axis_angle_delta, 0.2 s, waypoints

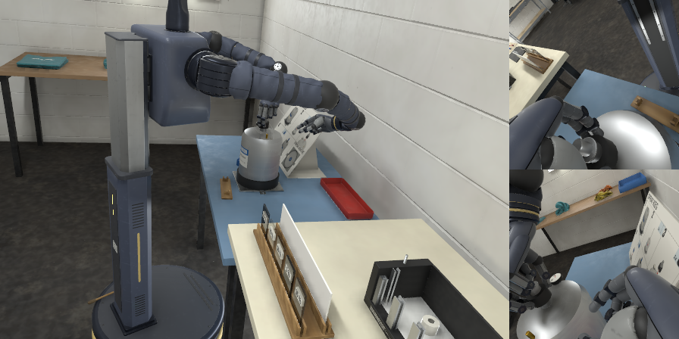R 553 -81 993, -73 46 -51, 54 84 0, 16, tips 15 25 124, 16 68 126, 6 44 74, -10 40 66, -21 39 60. L 456 40 991, 0 0 -100, 77 64 0, 34, tips 15 -22 124, 24 -70 125, 6 -71 125, -10 -43 56, -22 -42 51. Base. Camera -511 -1206 1502, 55 72 -42, 82 -56 10

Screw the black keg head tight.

right position: 0.0 0.0 -0.1; rotation: 0.22 0.90 0.37 0.1; gripper: 1.5; thumb: 0.0 0.0 0.0; index: 0.0 -0.1 0.0; middle: 0.0 0.0 0.0; ring: 0.0 0.0 0.0; little: 0.0 0.0 -0.1
left position: 0.2 -0.1 0.1; rotation: 0.01 0.02 -1.00 26.0; gripper: 1.9; thumb: -0.1 -2.2 -0.6; index: -0.1 1.2 -0.3; middle: -0.1 1.1 -0.3; ring: 0.0 0.0 0.0; little: 0.0 0.0 0.0
base: 0.0 0.0 0.0
